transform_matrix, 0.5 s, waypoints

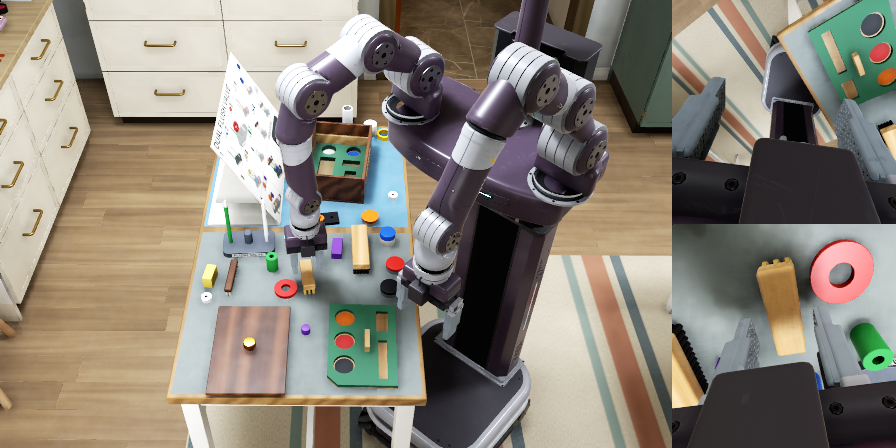R 345 -254 876, 0 0 -100, 78 -63 0, 48. L 437 151 1117, 0 0 -100, 0 -100 0, 94. Base. Camera 1167 599 2190, -52 -48 -70, -67 74 0
right matrix: 0.626 0.780 -0.002 0.345 0.780 -0.626 -0.001 -0.254 -0.003 -0.001 -1.000 0.876; gripper: 0.048
left matrix: 1.000 0.000 -0.001 0.437 0.000 -1.000 0.000 0.151 -0.001 0.000 -1.000 1.117; gripper: 0.094
base: 0.000 0.000 0.000

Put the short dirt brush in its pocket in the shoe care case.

right matrix: 0.633 0.774 -0.004 0.346 0.774 -0.633 -0.001 -0.254 -0.003 -0.002 -1.000 0.849
